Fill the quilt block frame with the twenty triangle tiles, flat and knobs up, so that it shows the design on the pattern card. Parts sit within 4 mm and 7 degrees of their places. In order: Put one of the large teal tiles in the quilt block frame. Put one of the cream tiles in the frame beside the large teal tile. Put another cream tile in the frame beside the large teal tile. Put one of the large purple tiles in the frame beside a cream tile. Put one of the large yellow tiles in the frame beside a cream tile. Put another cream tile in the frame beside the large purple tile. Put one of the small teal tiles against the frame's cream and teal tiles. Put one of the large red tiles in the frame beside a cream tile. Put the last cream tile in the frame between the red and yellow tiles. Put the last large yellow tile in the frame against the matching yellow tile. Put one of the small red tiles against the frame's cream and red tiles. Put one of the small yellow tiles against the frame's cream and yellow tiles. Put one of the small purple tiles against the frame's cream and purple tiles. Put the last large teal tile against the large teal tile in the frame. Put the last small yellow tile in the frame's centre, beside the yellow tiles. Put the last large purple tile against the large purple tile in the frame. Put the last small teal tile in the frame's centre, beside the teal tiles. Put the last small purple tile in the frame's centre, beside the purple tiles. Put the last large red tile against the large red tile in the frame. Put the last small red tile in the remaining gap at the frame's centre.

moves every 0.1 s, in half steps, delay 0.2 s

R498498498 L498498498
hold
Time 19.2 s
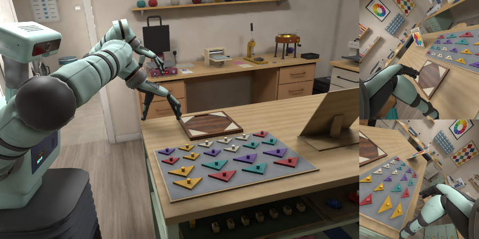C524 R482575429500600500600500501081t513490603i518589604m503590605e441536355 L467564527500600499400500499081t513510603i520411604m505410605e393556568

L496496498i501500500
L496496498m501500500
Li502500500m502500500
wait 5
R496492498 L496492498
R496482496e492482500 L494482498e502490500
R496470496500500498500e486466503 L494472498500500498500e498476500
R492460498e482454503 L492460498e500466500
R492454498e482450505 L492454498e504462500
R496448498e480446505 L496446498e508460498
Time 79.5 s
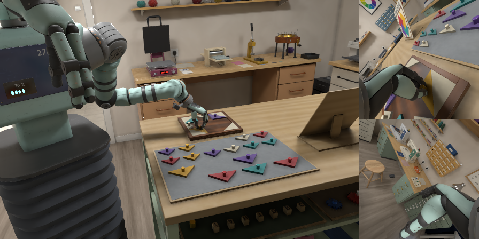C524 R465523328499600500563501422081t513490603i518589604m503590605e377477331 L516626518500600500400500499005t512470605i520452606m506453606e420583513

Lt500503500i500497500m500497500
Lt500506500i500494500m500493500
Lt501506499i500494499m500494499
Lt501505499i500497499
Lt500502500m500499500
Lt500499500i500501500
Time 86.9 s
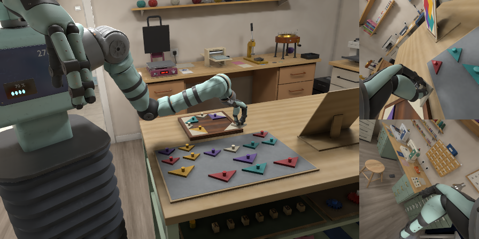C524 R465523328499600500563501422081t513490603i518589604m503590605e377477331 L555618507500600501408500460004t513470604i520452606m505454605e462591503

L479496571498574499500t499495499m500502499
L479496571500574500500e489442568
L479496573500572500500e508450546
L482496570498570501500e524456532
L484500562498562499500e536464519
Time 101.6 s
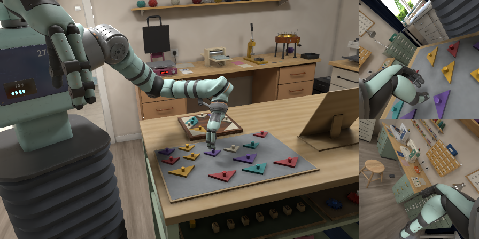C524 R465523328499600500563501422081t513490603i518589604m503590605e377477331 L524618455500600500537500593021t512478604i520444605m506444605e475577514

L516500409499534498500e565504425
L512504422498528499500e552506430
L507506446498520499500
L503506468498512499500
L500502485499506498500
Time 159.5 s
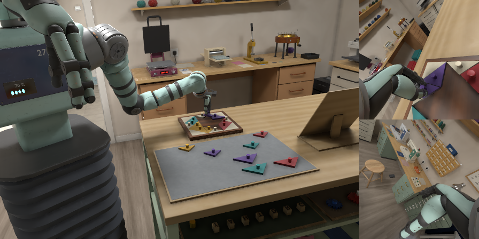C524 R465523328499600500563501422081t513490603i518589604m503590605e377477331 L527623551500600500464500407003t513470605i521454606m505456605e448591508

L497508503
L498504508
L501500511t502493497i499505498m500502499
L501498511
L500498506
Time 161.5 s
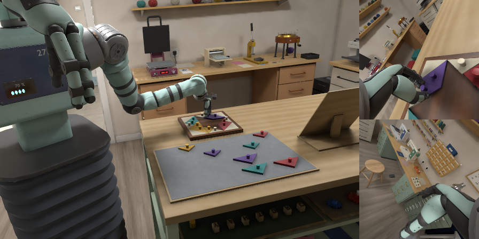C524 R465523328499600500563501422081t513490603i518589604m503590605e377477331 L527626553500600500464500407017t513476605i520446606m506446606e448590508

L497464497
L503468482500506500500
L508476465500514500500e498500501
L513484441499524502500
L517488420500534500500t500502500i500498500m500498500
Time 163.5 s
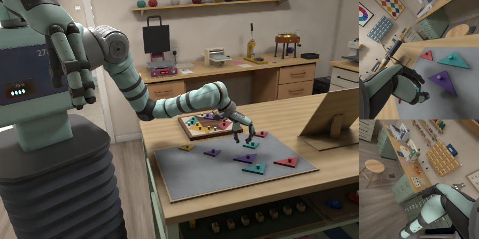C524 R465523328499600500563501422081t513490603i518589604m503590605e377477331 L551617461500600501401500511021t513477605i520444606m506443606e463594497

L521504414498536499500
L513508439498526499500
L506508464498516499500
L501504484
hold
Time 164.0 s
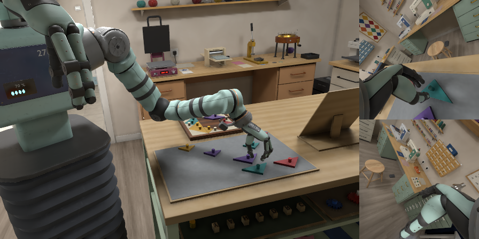C524 R465523328499600500563501422081t513490603i518589604m503590605e377477331 L557619438500600501409500542021t513477605i520444606m506443606e476591489

hold
hold
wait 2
L498506501
L498516501
L498522501
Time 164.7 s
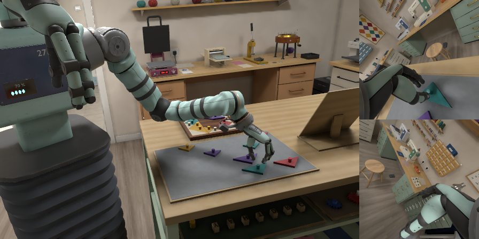C524 R465523328499600500563501422081t513490603i518589604m503590605e377477331 L557620436500600500410500544021t513477605i520444606m506443606e477591488

L498522501t500498500i500501500m500502500
L496516499500502500500
L496510499t500496500i500504500m500503500
Lt500494500i500507500m500506500
L498498501t500494500i500507500
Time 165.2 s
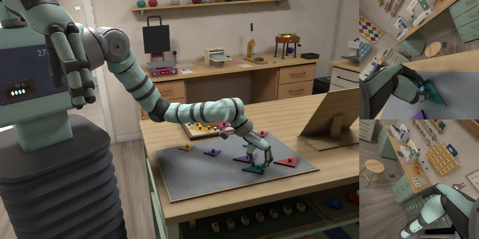C524 R465523328499600500563501422081t513490603i518589604m503590605e377477331 L557626436500600500410500544018t513476605i520445606m506445606e476592488

Lt500494500i500507500m500506500
Lt500494499i500507499m500506499
Lt500499499i500503499m500506499
Lt500496499i499504499m500501499
Lt500492498i499504499m499502499
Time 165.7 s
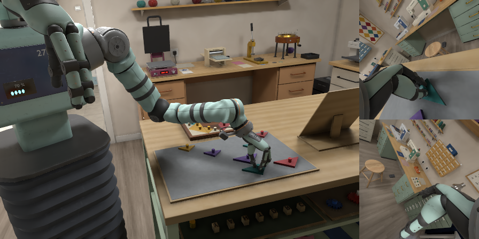C524 R465523328499600500563501422081t513490603i518589604m503590605e377477331 L557627436500600500410500544005t513471605i521454606m506453606e476592488

hold
hold
L498496501t501493498m500502499
L498484501
L497472503
L494462515500502500500i498505498
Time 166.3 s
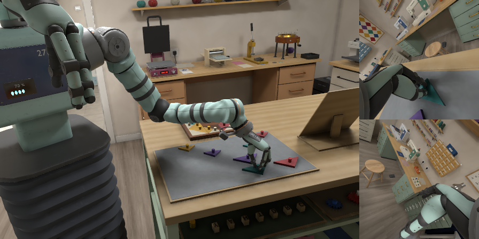C524 R465523328499600500563501422081t513490603i518589604m503590605e377477331 L557626437500600500410500544003t512470605i521454606m505453605e476592488

L487458532500508500500
L478466554500514500500
L472478575500518500500
L466488594500520500500i500502499
L463494606500524500500
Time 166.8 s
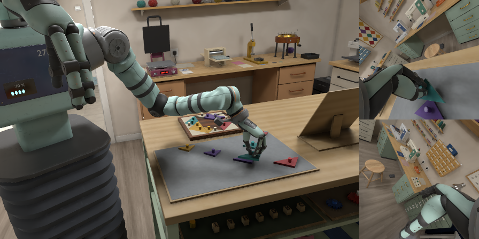C524 R465523328499600500563501422081t513490603i518589604m503590605e377477331 L554618446500600500414500551003t513469605i520456605m505452606e475589496

L465496608499526502500t499494498i500499500m500505498e454466574
L462498610499526502500e454466564
L462498610502524501500e454464559
L462498610502524501500e458464550
L464496610499526502500e463466541
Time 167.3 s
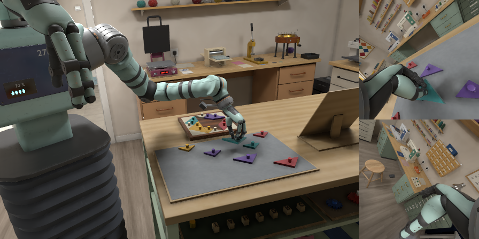C524 R465523328499600500563501422081t513490603i518589604m503590605e377477331 L544617475500600500428500569002t514469605i520457605m505451606e462581517

L464496610499526502500e469468535
L462498610500524500500e475470530
L462498610502524501500e480472525
L462498610502526501500
L463498608502526501500
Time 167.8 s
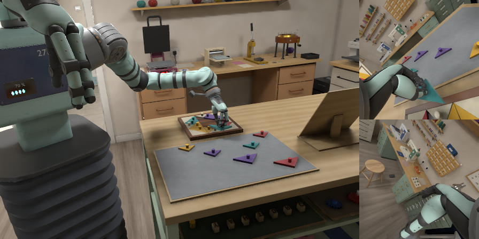C524 R465523328499600500563501422081t513490603i518589604m503590605e377477331 L534617505500600499446501584002t514469605i520456605m505451606e452572528

L463498608502526501500t497494498
L465498606501524502500
L468502595501522502500
L473506580502518501500
L480508555502512501500t498495498i500502499
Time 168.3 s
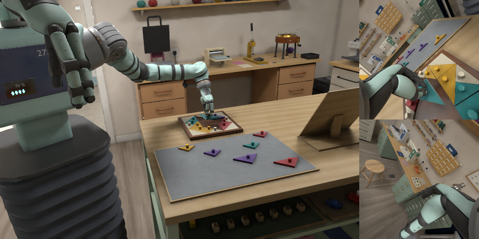C524 R465523328499600500563500422081t513490603i518589604m503590605e377477330 L524618537501600499470501595002t513469605i520456605m505451606e454562534

L486508533504508501500
L492504514
L497500503
L498498499
hold
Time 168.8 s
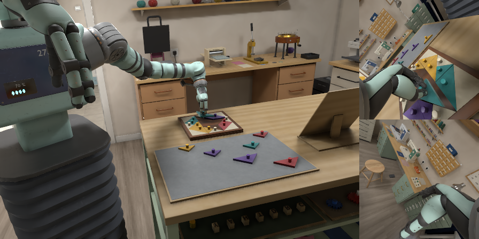C524 R465523328499600500563501422081t513490603i518589604m503590605e377477330 L521620546501600500476500597002t513469604i520458604m506451606e457561534

L498500499
L494508498500498500500
L493514496500496500500
L497516497
L498516499
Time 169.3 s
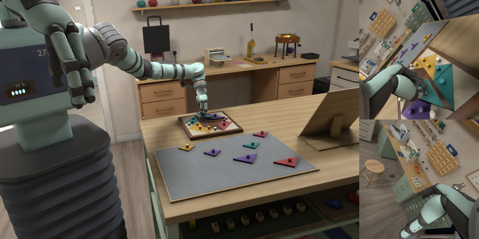C524 R465523328499600500563501422081t513490603i518589604m503590605e377477330 L521622546500600500475500597002t512469604i520458604m506451606e457561534

L496514501
L495508503
L494502507
L491500510
L491500508
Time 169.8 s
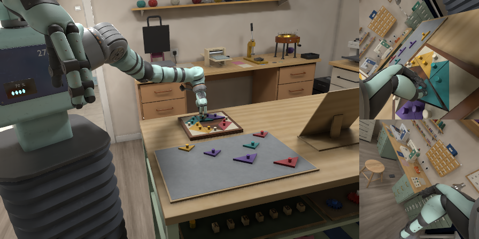C524 R465523328499600500563501422081t513490603i518589604m503590605e377477330 L520626547500600500474500597002t512469604i520458604m506451606e458563533

L494500505t499495499i500500501
hold
Lt500496499m500504498
Lt500498499i500500499m500501499
Lt500500499m500499500
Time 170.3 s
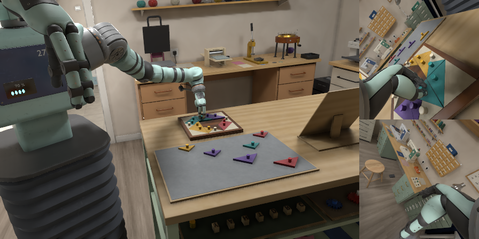C524 R465523328499600500563501422081t513490603i518589604m503590605e377477330 L519626548500600500474500597003t513470605i520457605m505451606e458563533

Lt500501499i500499499m500499500
Lt499502500i500498500m500498500
L498498499t499503500i500497500m500497500
Lt500505500i501492500m500494500
Li500492501
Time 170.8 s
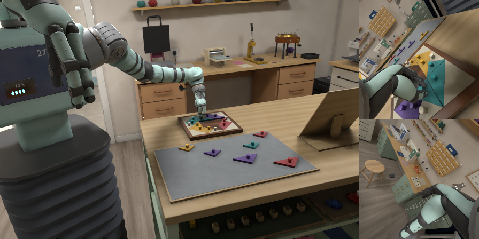C524 R465523328499600500563501422081t513490603i518589604m503590605e377477331 L519627548500600500474500597007t513472604i520456604m505449605e458563533

Lt500504500i500493501
Lt500503501
L498496499
L498488499t500501500
L498480499m500501500
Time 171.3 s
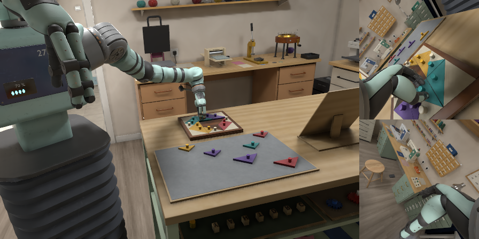C524 R465523328499600500563501422081t513490603i518589604m503590605e377477331 L519626548500600500474500597018t513477605i520447605m506444605e458563533

L498470499t500498500m500502500
L497464495
L492468483500504500500
L489476468498508499500
L484484447498512499500
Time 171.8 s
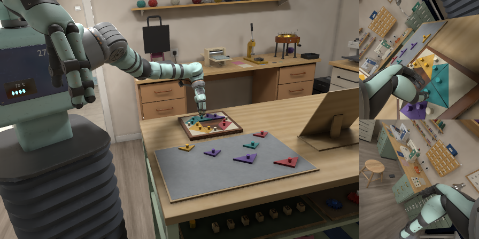C524 R465523328499600500563501422081t513490603i518589604m503590605e377477331 L519620547500600501475500597017t513476605i520447605m506446605e456561534

L479488427499516502500t500502500i500497500m500498500
L474494411499520502500e462518493
L471498400498522499500m500498500
L470498396498524499500
L470498394498524501500
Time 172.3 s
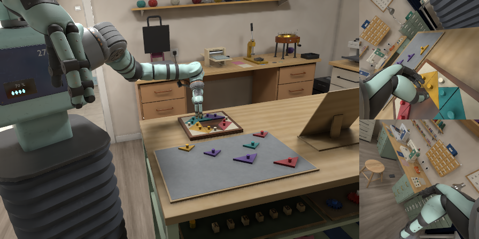C524 R465523328499600500563501422081t513490603i518589604m503590605e377477331 L513617526501600501491499600020t512477605i520444605m506444605e444563535

L470498394498524501500
L470498394498524501500
L470498396498524501500e500522485
L471498398498522499500
L474502409498520499500
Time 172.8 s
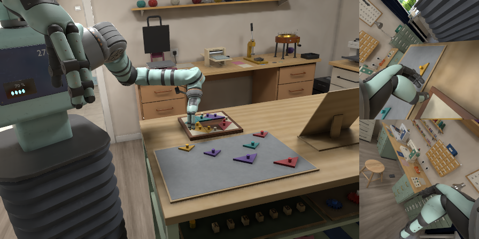C524 R465523328499600500563501422081t513490603i518589604m503590605e377477331 L506617500500600501512499599021t512477605i520444605m506444605e441566533

L477506422498518501500
L483510445498512501500
L491510466498508499500
L494504484
hold
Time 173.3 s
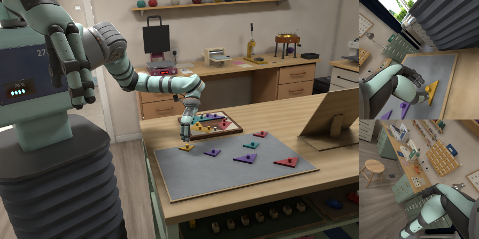C524 R465523328499600500563501422081t513490603i518589604m503590605e377477331 L501620480500600500527500596021t512477605i520444605m506444605e443571529

hold
hold
hold
L498508499
L499518498
L499520498
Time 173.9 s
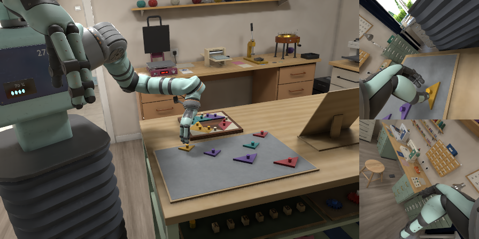C524 R465523328499600500563501422081t513490603i518589604m503590605e377477331 L500620479500600500528500596021t512477605i520444605m506444605e443572528

L498520499t500499500i500502500m500502500
L498516501e495516488
L498510501t500496500m500503500
L498504499t500494500i500504500m500505500
L498498499t500494500i500504500m500505500
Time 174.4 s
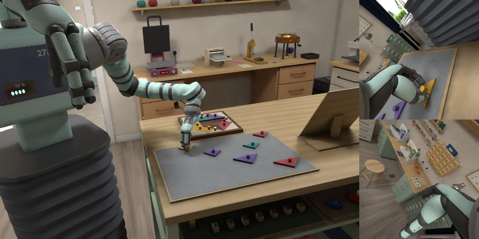C524 R465523328499600500563501422081t513490603i518589604m503590605e377477331 L500627479500600500528500596017t513476605i520446605m506446605e442577525

Lt500494499i500505500m500505500
Lt500493499i500505500m500505500
Li500505500
Lt500496500i500505500m500500499
Lt500497499i499501500m500502499
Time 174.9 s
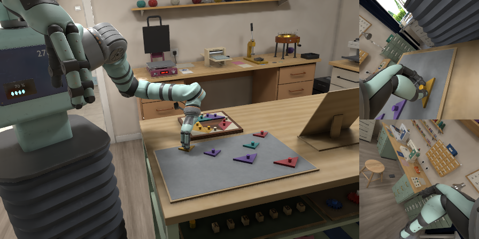C524 R465523328499600500563501422081t513490603i518589604m503590605e377477331 L500627479500600500528500596006t513470605i520451605m506452606e442577525

Lt501494498i499501499m500504499
hold
L498496499i499502499
L498486499
L499474502500498500500
L503462511500490500500
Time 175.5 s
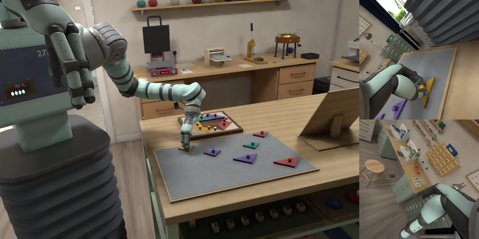C524 R465523328499600500563501422081t513490603i518589604m503590605e377477331 L500626479500600500528500596004t513469605i520452605m506453606e442577525

L508458523500480500500
L513466541500466500500
L519478557500454500500e466494503
L526488570500442500500
L529496579501434498500
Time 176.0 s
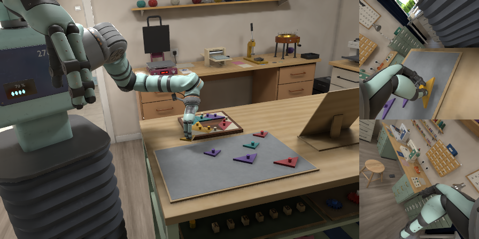C524 R465523328499600500563501422081t513490603i518589604m503590605e377477331 L503618486500600500508500600004t513469605i520452605m506453606e440571529

L531498582501432498500
L532496582501432498500t499495498m499503498
L532496582501432498500e481510488
L531498582501432498500e485512487
L531498582502432499500e491510489
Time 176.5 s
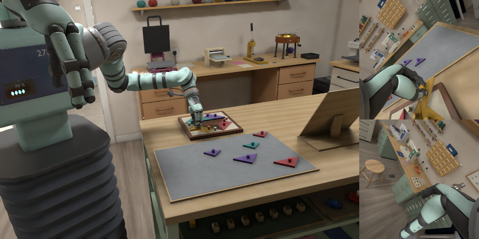C524 R465523328499600500563501422081t513490603i518589604m503590605e377477331 L512617508500600499448500586004t513469604i520452605m505453605e431572528

L531498580502432499500e498510491
L529500571501440498500e503512490
L523504557501450498500
L516508540502464499500
L508508523502478499500
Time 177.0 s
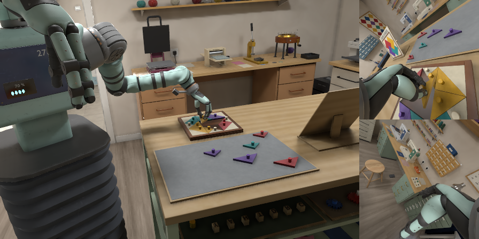C524 R465523328499600500563501422081t513490603i518589604m503590605e377477331 L522618530500600499407500537004t512469604i520452605m505453605e430575525

L503504511502488501500
hold
hold
hold
L498506499501504498500
L498516499
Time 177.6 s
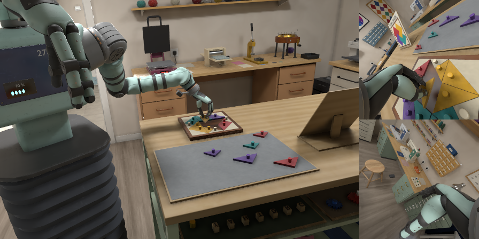C524 R465523328499600500563501422081t513490603i518589604m503590605e377477331 L523620534500600500404500527004t512469604i520452605m505453605e431576525

L498518499500502500500t499495499m500501500
L498516499
L498512499
L496508499
L492504500m500503498
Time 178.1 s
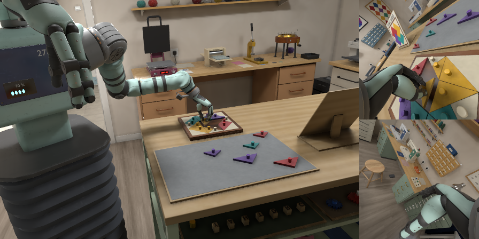C524 R465523328499600500563501422081t513490603i518589604m503590605e377477331 L523624534500600500404500529004t512469604i520452605m505453606e431577523

L487500501
L489498501
L492498500
hold
L498500499t500496498i500502499m500502499
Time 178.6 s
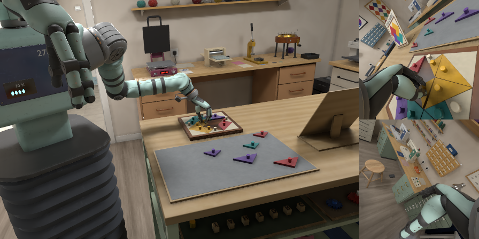C524 R465523328499600500563501422081t513490603i518589604m503590605e377477331 L521626534500600500404500529004t512469605i520452605m505453605e430578522

Lt500499500i500501500m500501500
Lt500501500i500499500m500499500
Lt500501500i500498500m500498500
Lt500502500i500498500m500498500
Lt500503500i500497500m500497500
Lt500506500i500495500m500495500
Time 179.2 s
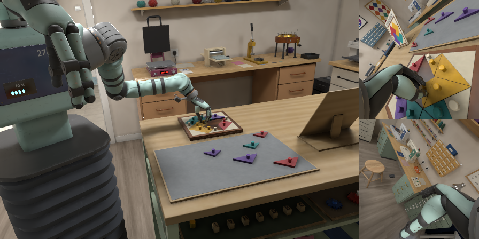C524 R465523328499600500563501422081t513490603i518589604m503590605e377477331 L521627534500600500404500529007t512470604i520450605m505451605e430578522

Li500496500m500496500
Lt501505500
hold
L498494499
L498488499t501501500i500501500
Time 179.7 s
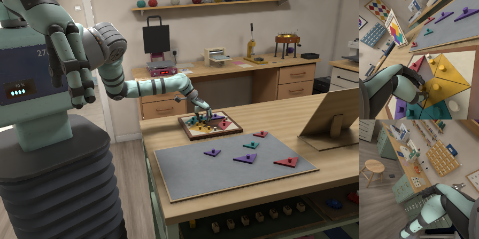C524 R465523328499600500563501422081t513490603i518589604m503590605e377477331 L521627534500600500404500529017t512476604i520446605m505446605e430578522

L498478499t501499500
L498470499t500499500
L499464496t500498500e498492508
L503468484500492500500
L509476467500480500500
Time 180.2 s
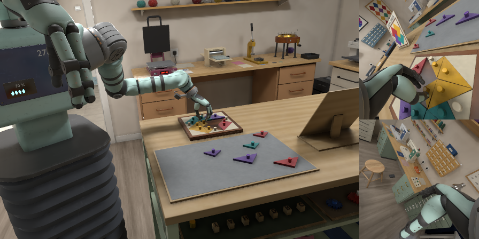C524 R465523328499600500563501422081t513490603i518589604m503590605e377477331 L521621534500600500404500529017t513476604i520447605m505446605e429576524

L519484447500466500500
L527490427500454500500t500503500i500497500m500498500e514542460
L532494409500444500500e529562436
L538496398501438498500e546574411
L541494395501434498500e560566407
